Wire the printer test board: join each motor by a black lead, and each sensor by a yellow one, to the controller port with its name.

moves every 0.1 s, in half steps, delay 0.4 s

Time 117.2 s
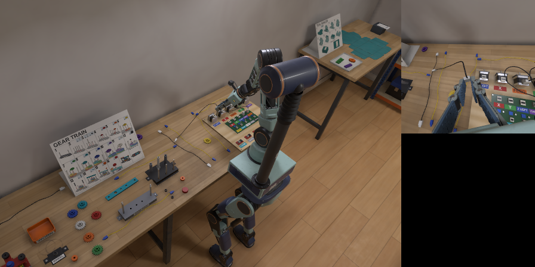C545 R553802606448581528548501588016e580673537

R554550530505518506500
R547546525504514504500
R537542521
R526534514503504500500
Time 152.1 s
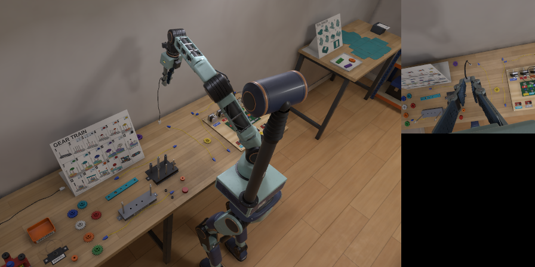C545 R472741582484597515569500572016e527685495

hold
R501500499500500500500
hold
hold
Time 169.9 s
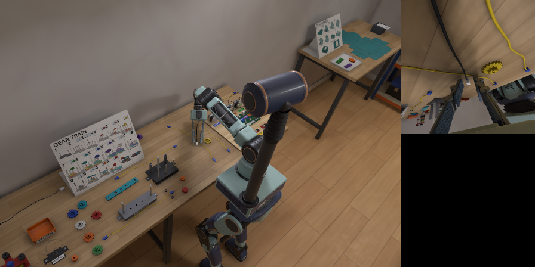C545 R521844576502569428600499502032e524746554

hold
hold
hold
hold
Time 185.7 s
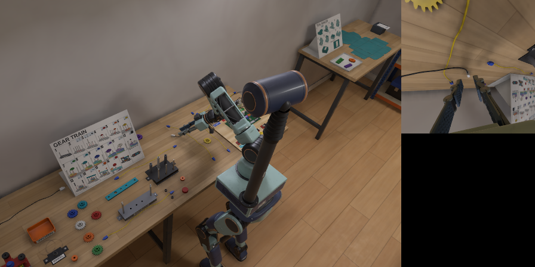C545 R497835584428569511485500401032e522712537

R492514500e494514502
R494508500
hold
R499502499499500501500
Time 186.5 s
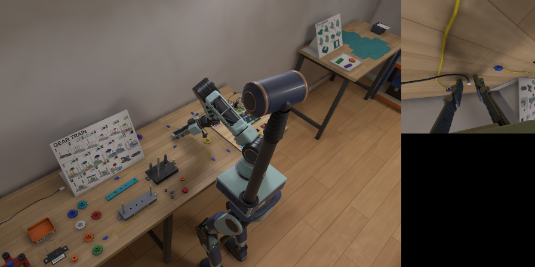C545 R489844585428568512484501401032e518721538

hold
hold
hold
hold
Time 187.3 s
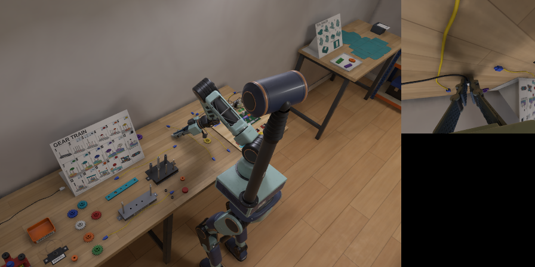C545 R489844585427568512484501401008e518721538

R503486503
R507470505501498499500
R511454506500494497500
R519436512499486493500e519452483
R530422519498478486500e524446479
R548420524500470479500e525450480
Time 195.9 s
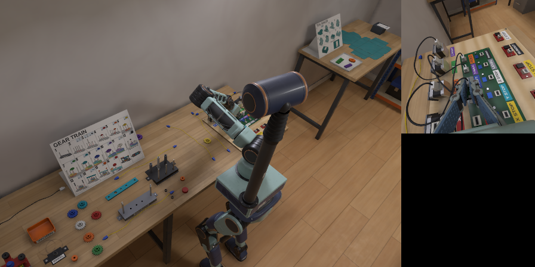C545 R589834632548575546567503426008e515732541

hold
hold
R500500500500500500510
R500500500500500500506
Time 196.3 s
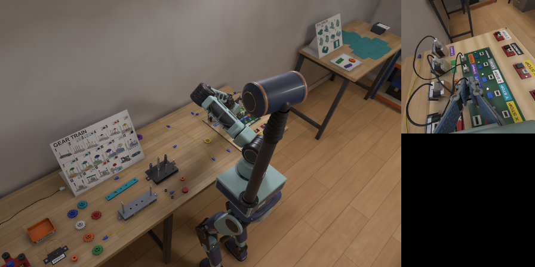C545 R589834633547576544567502425008e516730541

hold
hold
hold
hold
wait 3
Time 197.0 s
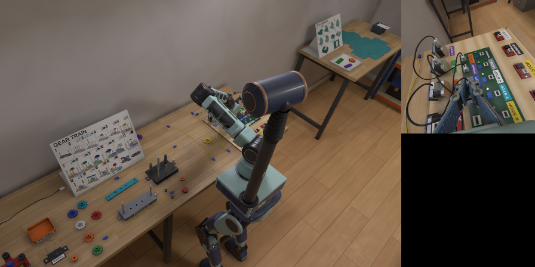C545 R589834633547576544567502426010e516730541

hold
R499500499
hold
hold
R500500500500500500486
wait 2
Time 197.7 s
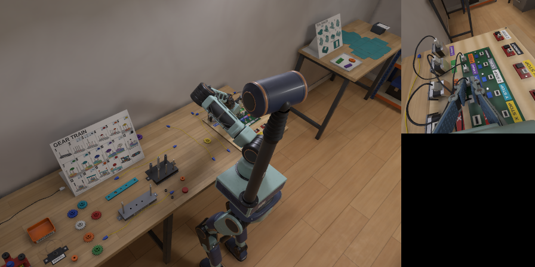C545 R588834632547576544567502426014e516730541

hold
hold
hold
hold
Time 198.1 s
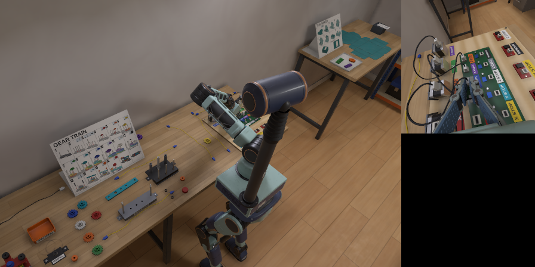C545 R589834632547576544567502426009e516730541

hold
R500508500
R499518499
R499526499
R499534499
hold
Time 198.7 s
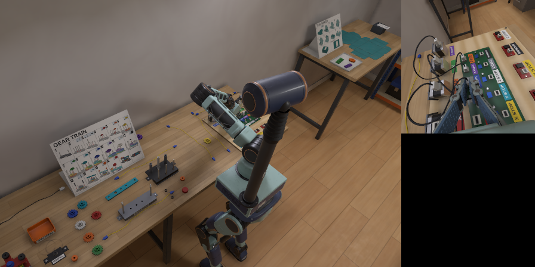C545 R589834632547576544567502426008e516730541

hold
R500520500494500505500
R501508501
R501502501
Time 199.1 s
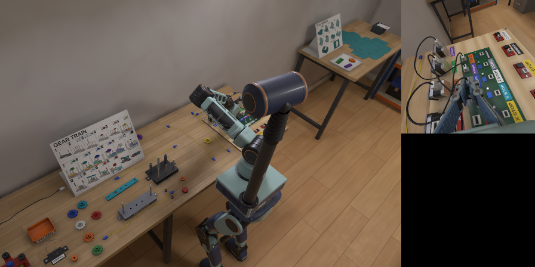C545 R588834632548574546567503426008e515732541

R501500501
hold
R500500500
hold
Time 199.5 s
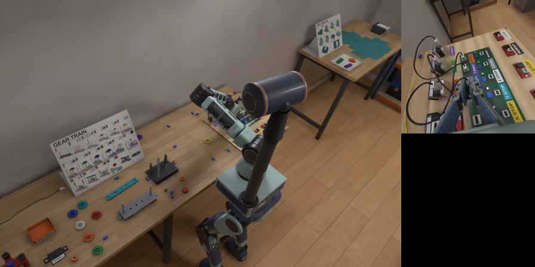C545 R588834632547576545567502426008e516730541

hold
R500508500
R499518499
R499530499
R499538499
R499540499
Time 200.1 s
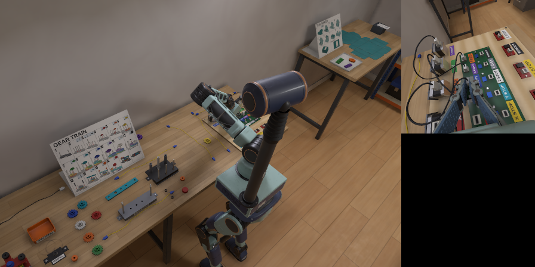C545 R588834632547576544567502426008e516730541

R499538499
R500524500
R500510500e508494506
R500504500e507494505
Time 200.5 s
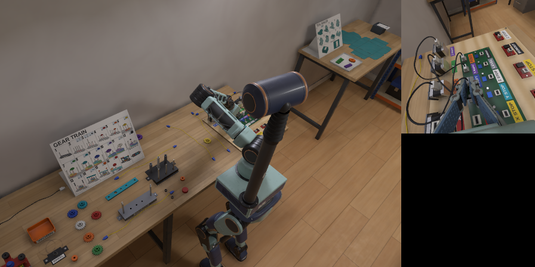C545 R588834632548574546567503426008e515731541

R500500500e507492505
Re505492503
hold
hold
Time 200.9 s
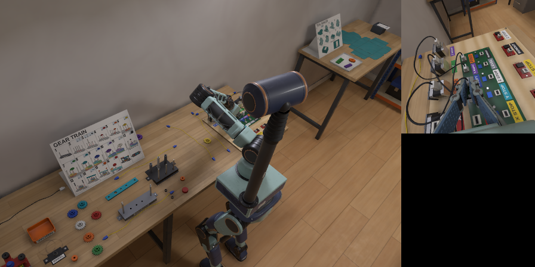C545 R588834632547576545567502426008e515731541

R500500500500500500510
hold
hold
R499500499
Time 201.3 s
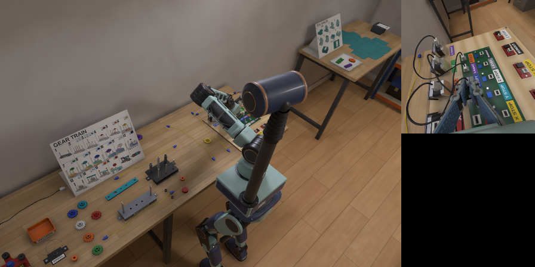C545 R588834632547576545567503426008e516730541

R495498494
R489494491
R481486482
R475478472499500501514
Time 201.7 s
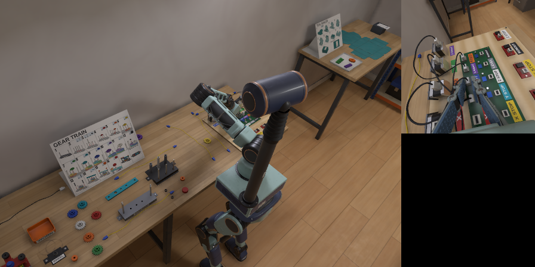C545 R588834632547576545567503426018e516730541

R471464464496500504500
R474450459493500507500
R473436452488500511500
R475424448485500516500e513424451
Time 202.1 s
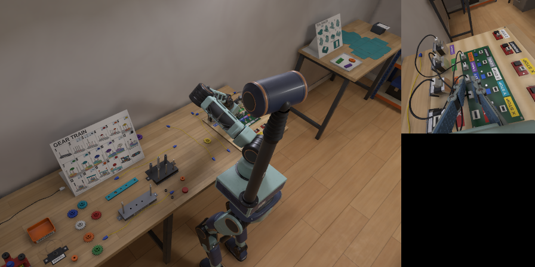C545 R586833630547576545567503426018e514729538

R476418446483500517500
R479424449484500515500
R484444461488500511500
R489462475491500508500
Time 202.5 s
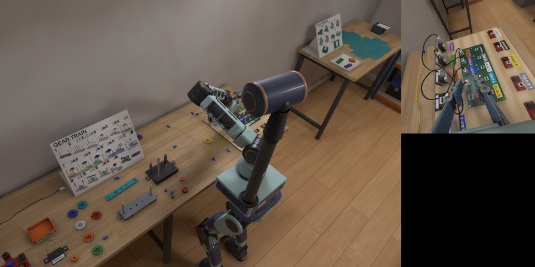C545 R580822621542581541567503426032e513718529

R496482490
hold
R500500500
hold
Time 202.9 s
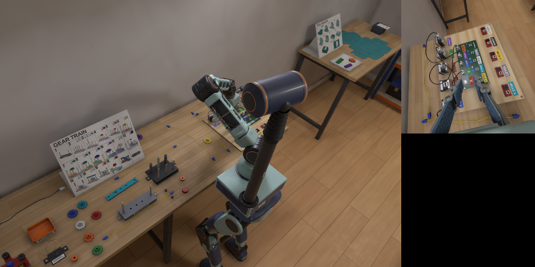C545 R575807611532589533567503426032e517703519

R499500499
R490502495499500501500
R479502489497500503500
R460502479494500505500
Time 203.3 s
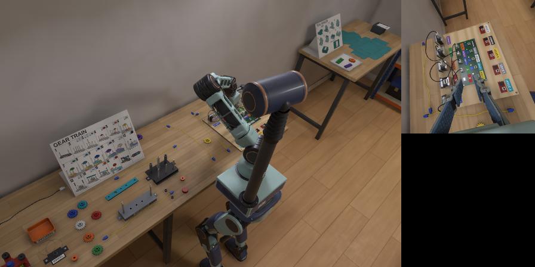C545 R574804609531590531567502426032e518701518

R442502468491500511500
R419502457488500513500e491492465
R405502448484500515500e488494462
R393504443482500516500e491492463
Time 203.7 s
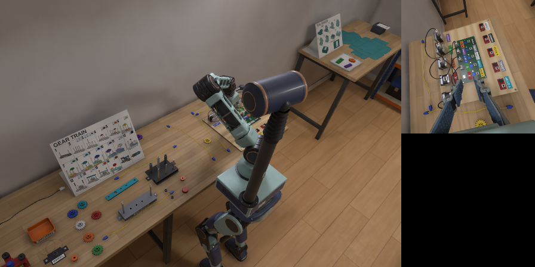C545 R571805608530591529567502425032e517701517

R393504443483500517500e498490467
R394502444482500519500e500490470
R393502443482500519500e501490477
R391504441482500519500e501490480
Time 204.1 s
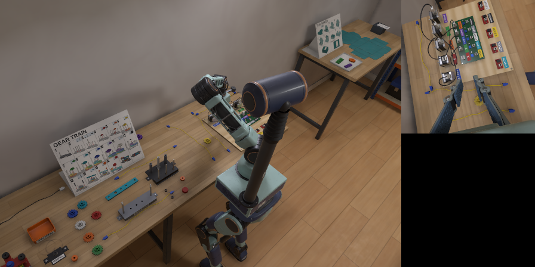C545 R553805598520596520566502425032e515700510

R394504441483500517500e502492482
R397502444483500517500e502496487
R398502446483500517500e500498492
R412502452485500516500e499500496
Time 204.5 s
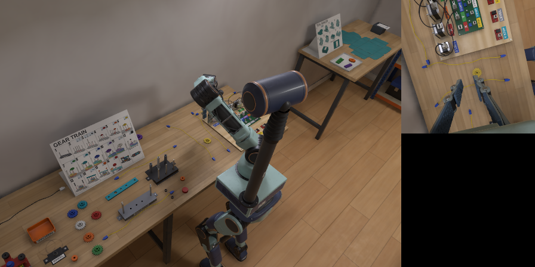C545 R529806586507599508566502425032e514698503

R430502463488500513500
R455502476492500509500
R473500484495500507500
R486500494
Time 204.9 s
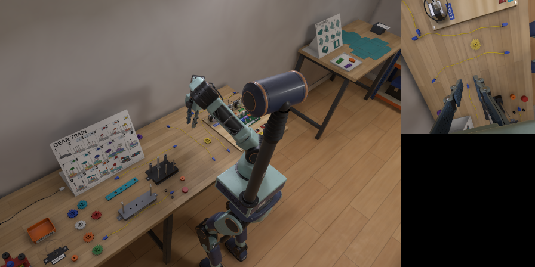C545 R507807575495600497566501425032e514697499

hold
hold
hold
hold
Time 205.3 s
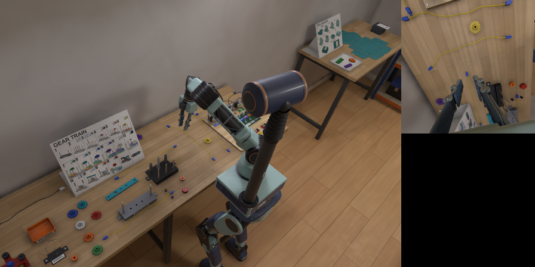C545 R497807570489599492566501425032e514697498

hold
B499501500
B495503500
B490507500
B485512500
B480516500
B475519500
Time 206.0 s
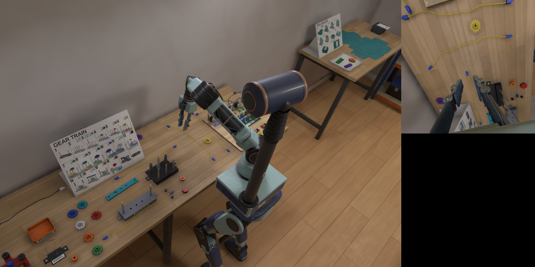C545 R497807570488599492566501425032e514697497

B470522499
B466526499
B463529500
B460531500
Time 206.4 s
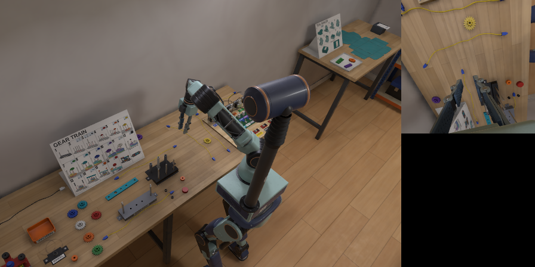C545 R498807563488599492566501425032e514697491

B457533499
B454535499
B451537500
B450538500
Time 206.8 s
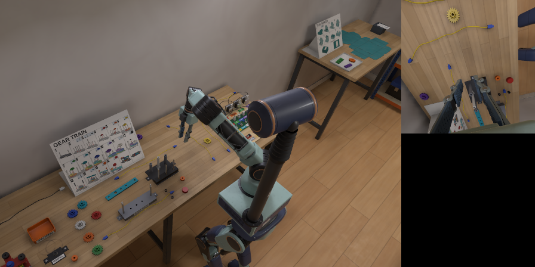C545 R499807545488599492566501425032e516697473

B450539499
B450538499
B450539500
B451538500
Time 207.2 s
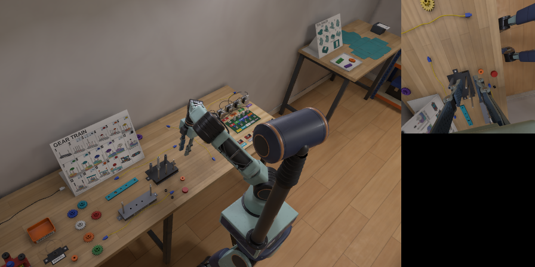C545 R501807520488599492566501425032e517697448

R500500500 B452537499
B453535499
B455534500
B460531500
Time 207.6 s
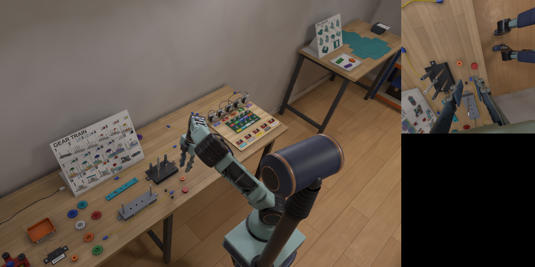C545 R502807493488599492566502425032e519697421

B463528500
B466526499
B470523499
B475520500
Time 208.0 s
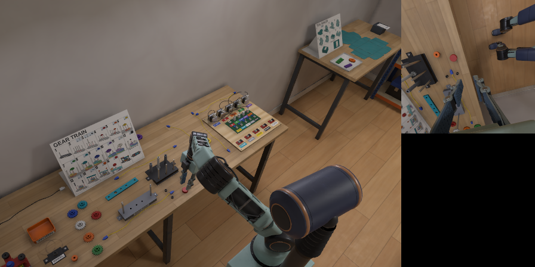C545 R504807464488599492566502425032e520697390

B480516500
B485512500
B490508500
B494504500
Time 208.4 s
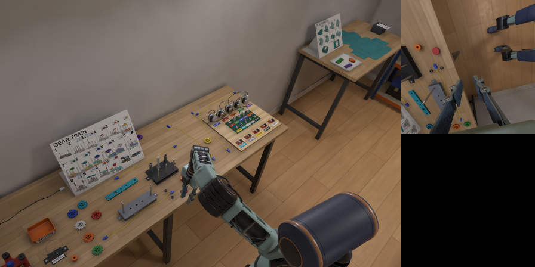C545 R505807448488599492565502424032e521697376

B499502500
B504503500
B509507500
B513511500
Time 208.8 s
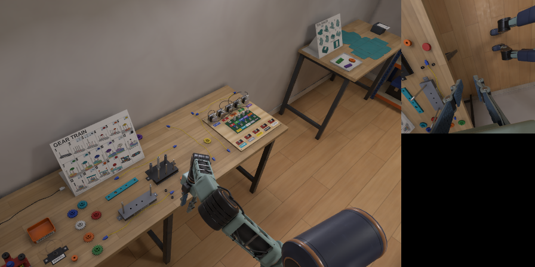C545 R505807439488599492565502424032e522697367

B517516500
B521519500
B524522500
B528525500
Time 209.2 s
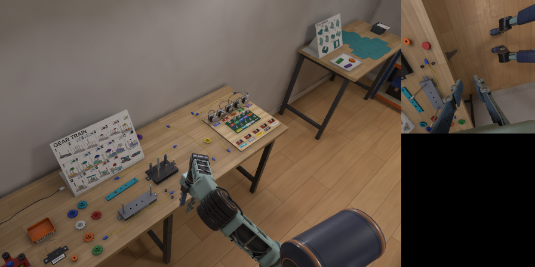C545 R504807439488599492565502424032e519697367

B531528500
B534530500
B536532500
B538535500
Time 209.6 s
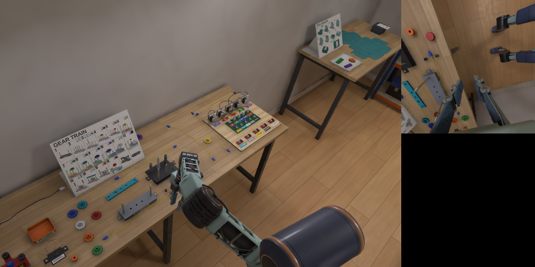C545 R490807441488599492565502424032e504697370

B541537500
B542537500
B543538500
B543538500
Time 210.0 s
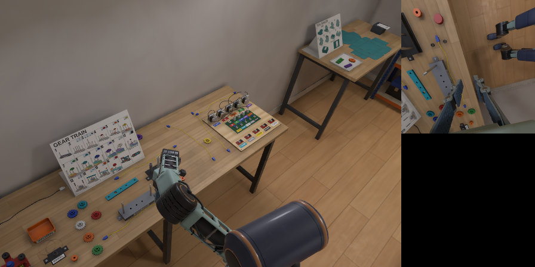C545 R473807444488599492565502424032e489697372

B543539500
B543539500
B542538500
B542537500
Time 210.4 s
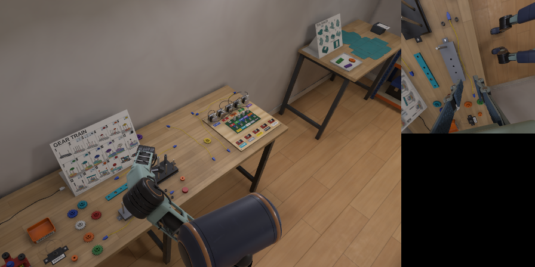C545 R449807447488599492565502424032e465697375

B540536500
B537534500
B535532500
B533529500
